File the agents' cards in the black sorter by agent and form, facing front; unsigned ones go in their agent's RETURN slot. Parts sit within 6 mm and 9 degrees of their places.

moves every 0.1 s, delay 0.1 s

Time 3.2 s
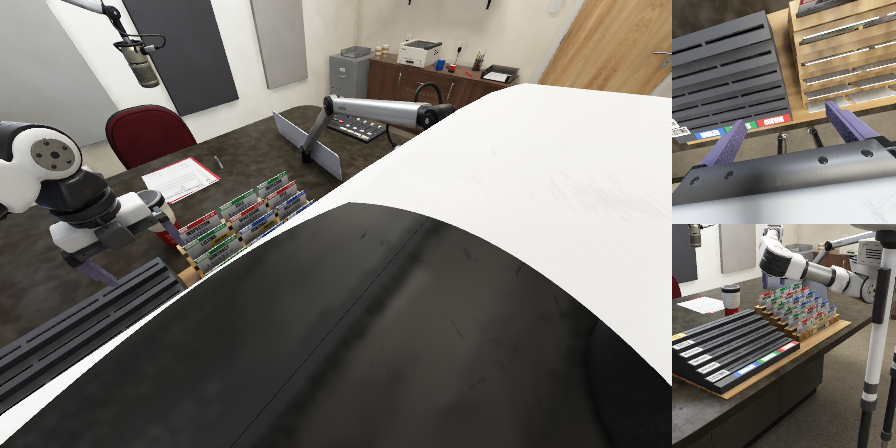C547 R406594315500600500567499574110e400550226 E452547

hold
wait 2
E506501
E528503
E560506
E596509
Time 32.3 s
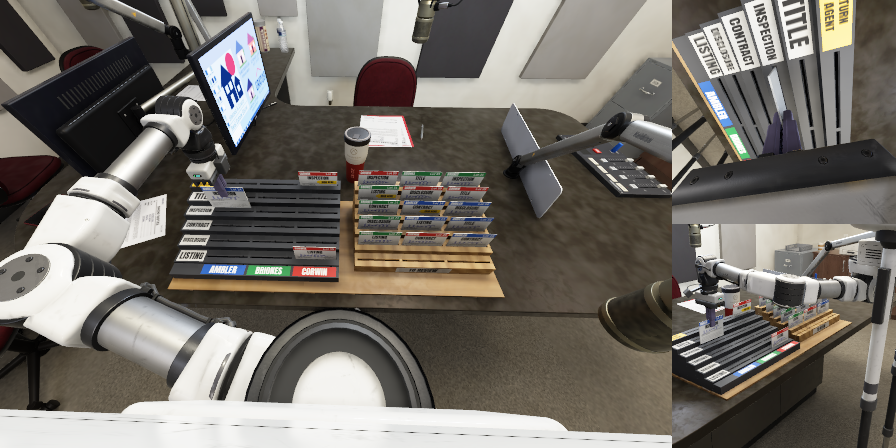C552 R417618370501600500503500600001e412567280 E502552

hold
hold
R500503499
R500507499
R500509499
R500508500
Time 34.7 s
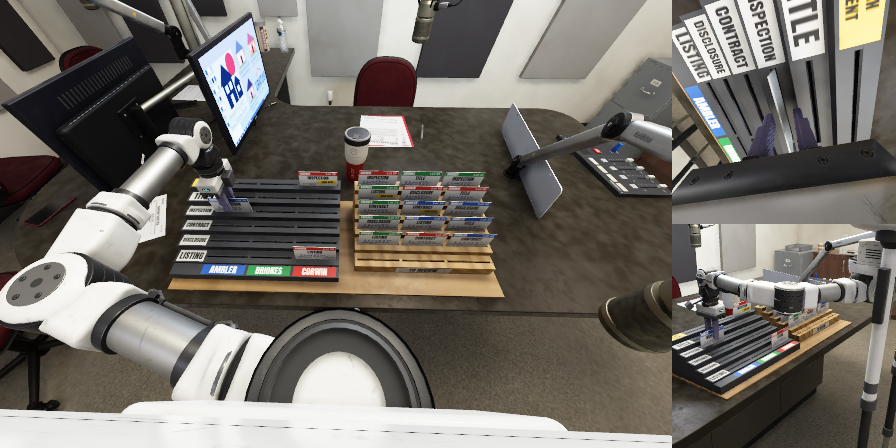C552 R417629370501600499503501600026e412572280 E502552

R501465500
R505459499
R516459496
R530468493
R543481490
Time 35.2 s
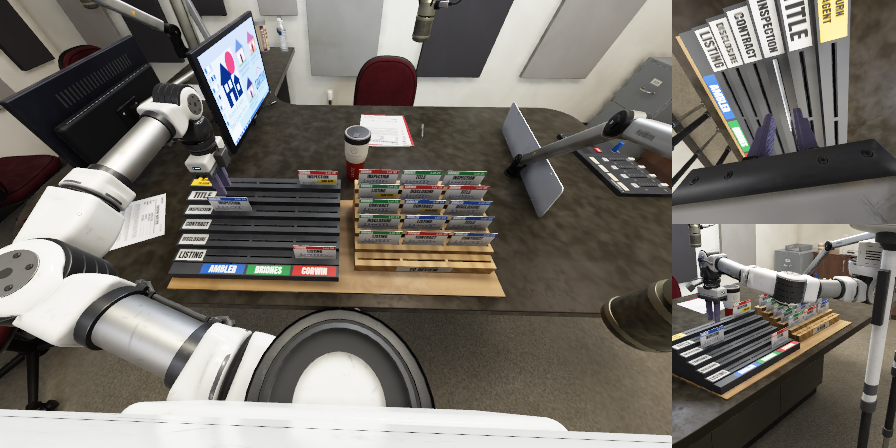C552 R421610369501600499503501600026e413564280 E502552

R551491489
R555501487500500500500
R556505487
R556507488
R556507488
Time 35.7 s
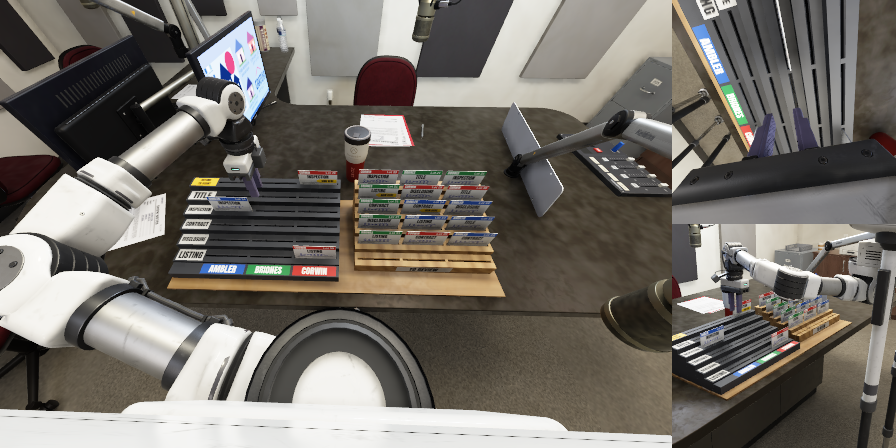C552 R449608363500600500503500600026e413560281 E502552

R556508488e504503515
R556508488
R556507488
R556508487
R556507488
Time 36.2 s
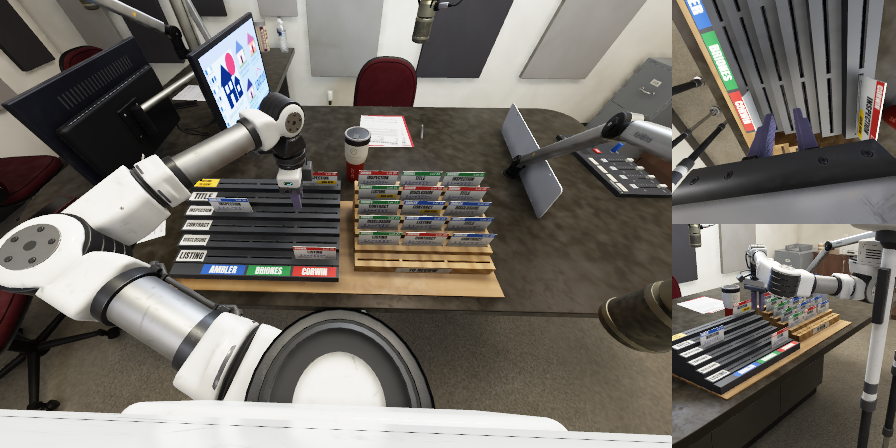C552 R478613357501600500503500600026e417561290 E502552

R555507488
R555507488
R556507488
R556507488
R555507488
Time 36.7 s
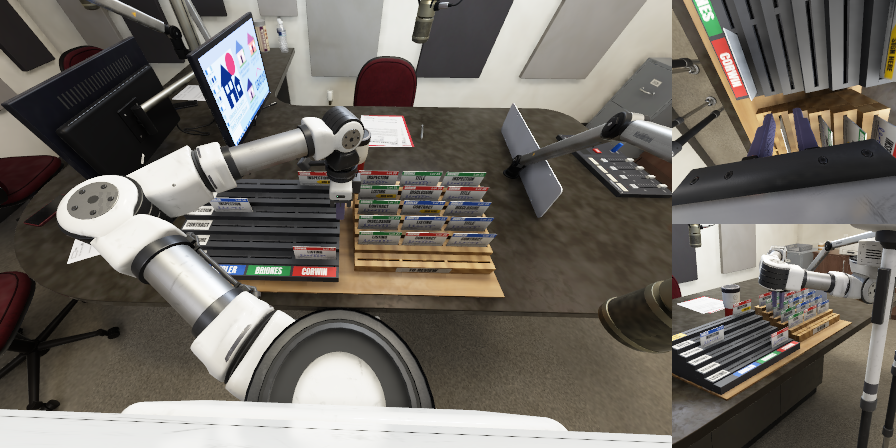C552 R503616351501600500503500600026e424559303 E502552

R555509488
R552511489e533503535
R541515491e527507528
R527517494
R512517497
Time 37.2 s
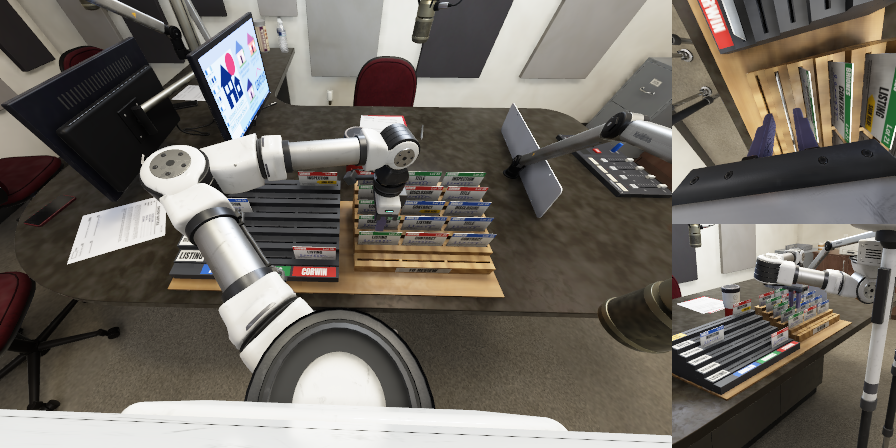C552 R528623345501600499503501600026e441561321 E502552

R504514500
R500509500
R500503500501500500500
hold
hold
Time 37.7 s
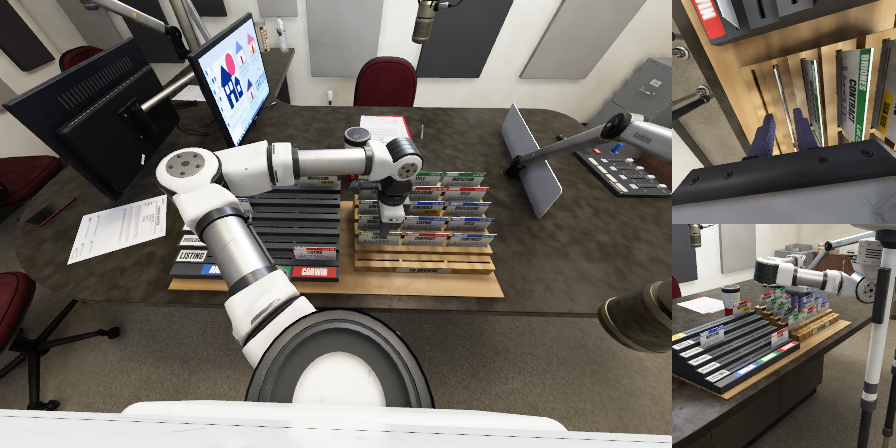C552 R529627345501600500503500600026e442562322 E502552

hold
R499509500
R498518500
R498523500
R499521500
R500516500
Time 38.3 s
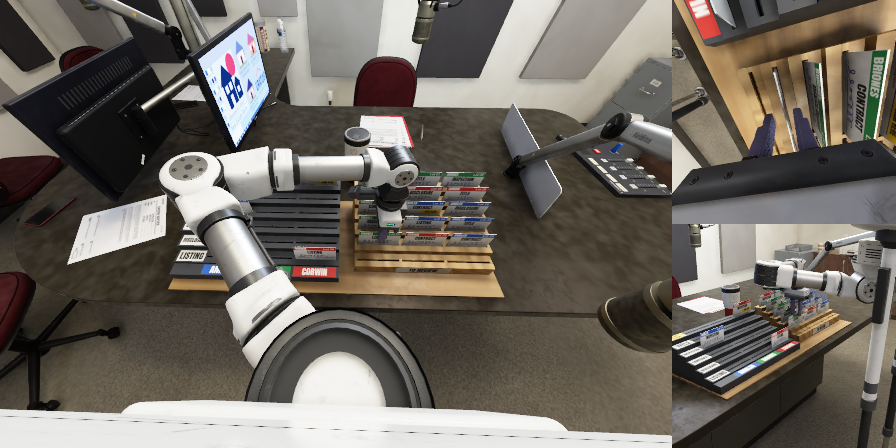C552 R529632345501600500503500600026e441565322 E502552

R500510500500500499474
R500505501
R500503500
R500501500
hold
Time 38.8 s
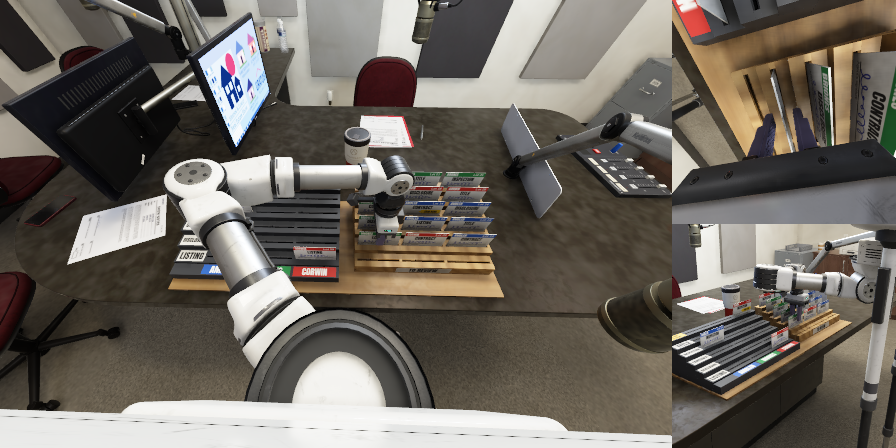C552 R529637345502600500503500600019e441568323 E502552

hold
hold
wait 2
R500490500
R500479500
R499466500
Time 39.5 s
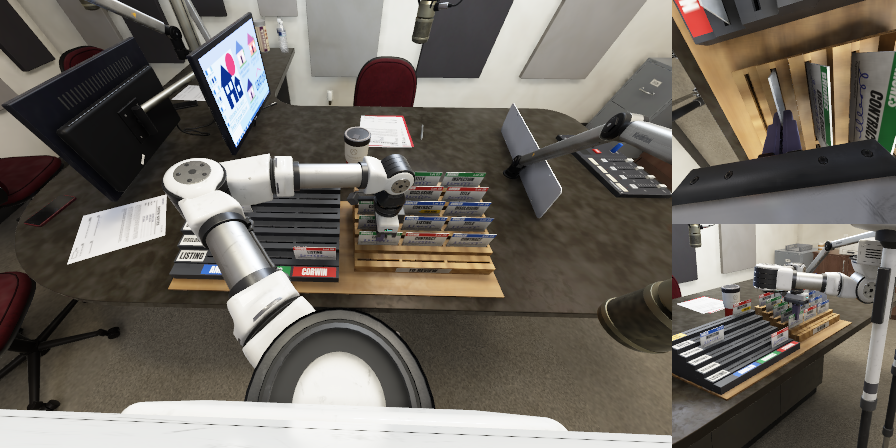C552 R529635345502600500503500600001e441567322 E502552

R497459499
R486456498
R474459496
R460467495
R452476494499500501500
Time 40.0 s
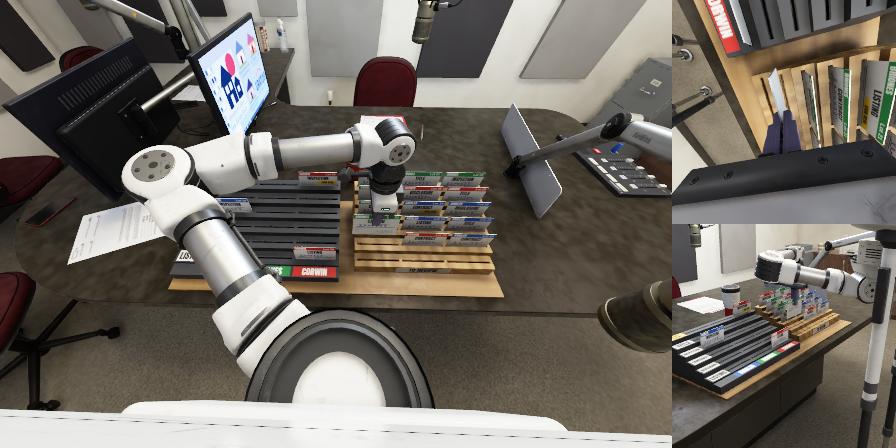C552 R519614344502600500503500600001e433557313 E502552

R447484494e466502458
R445488494e466508455
R445490494e469508453
R445490494
R445491493
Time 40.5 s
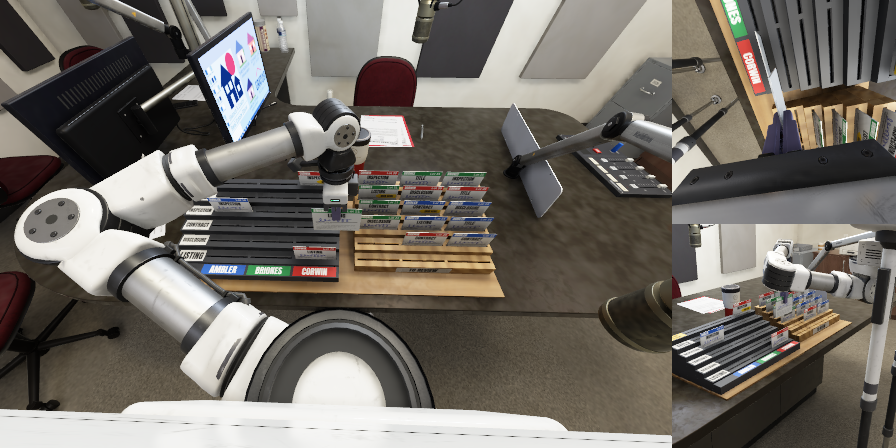C552 R495607341502600500503500600001e420558295 E502552

R445491493
R445491494e485497452
R445491494e490488452
R445495494e492493455
R447501494e493505461
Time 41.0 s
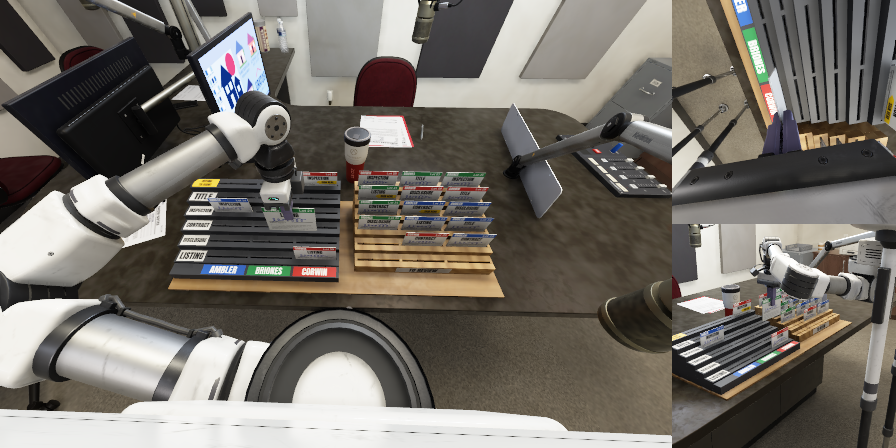C552 R467603338501600500503500600001e411558271 E502552

R454514495
R464527496
R479541498
R491549499
R499549500
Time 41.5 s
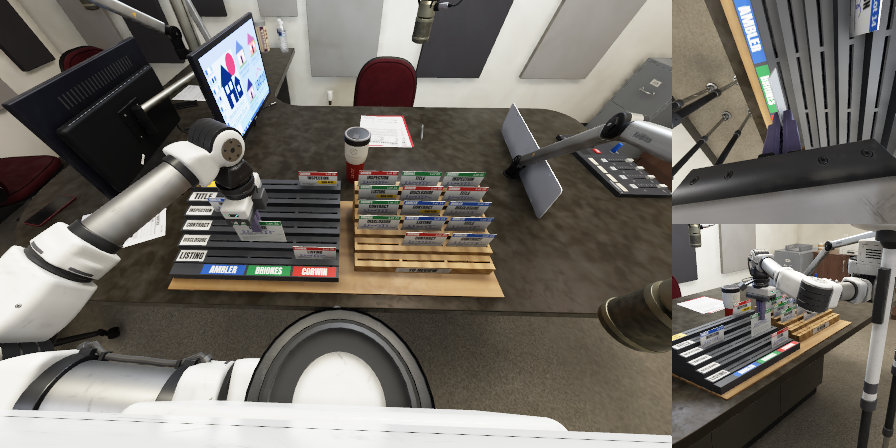C552 R449618336501600500503500600001e408568256 E502552

R500542500
R500530500
R500519500
R500509500
R500503500
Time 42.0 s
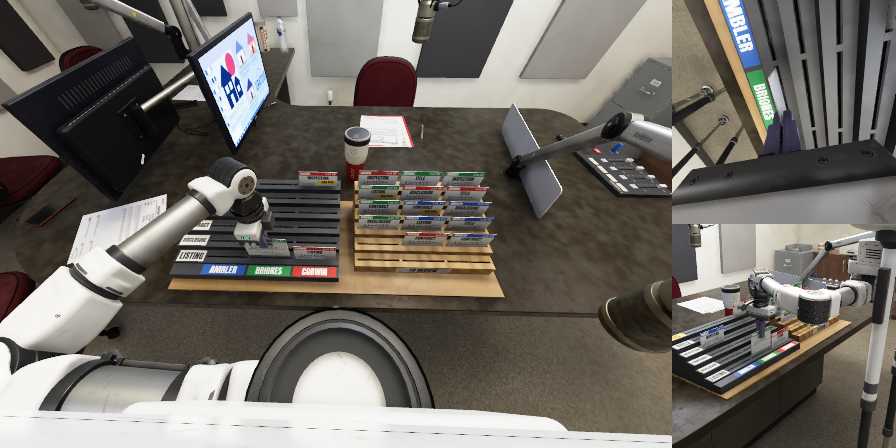C552 R449632336501600500503500600001e407575256 E502552

hold
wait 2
R500503501
R500506501500500499500
R500507501
R499507500
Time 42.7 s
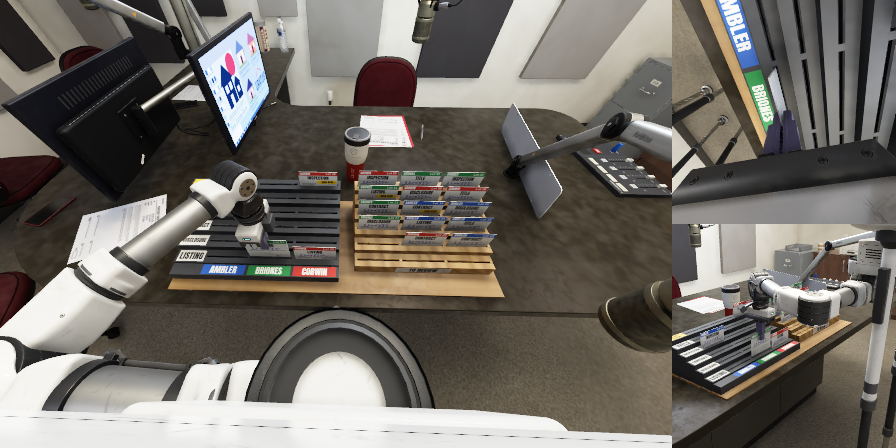C552 R449634336502600500503500600001e407576256 E502552

R500509500
R500512500
R500514500
R500514500
R500512500
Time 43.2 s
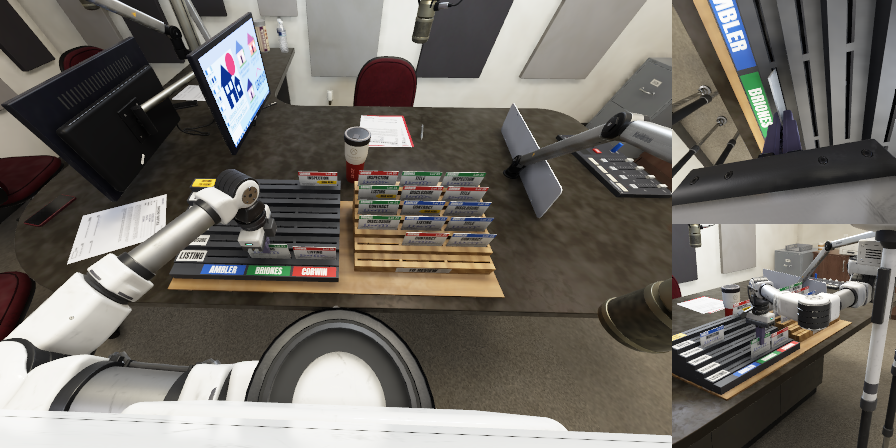C552 R449639336502600500503500600001e407578256 E502552

R500509500
R500505500
R500502500
hold
hold
R500501500500500500525
R500502500
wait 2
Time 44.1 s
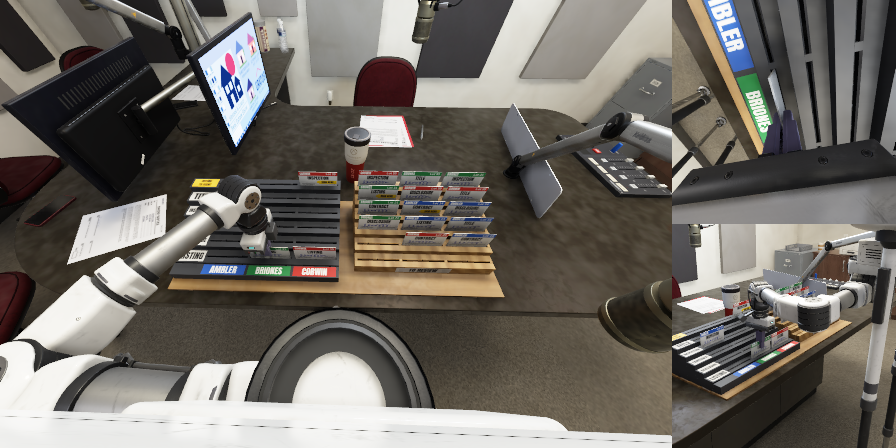C552 R449642336502600500503500600001e408580256 E502552

hold
hold
hold
hold
hold
R500490500
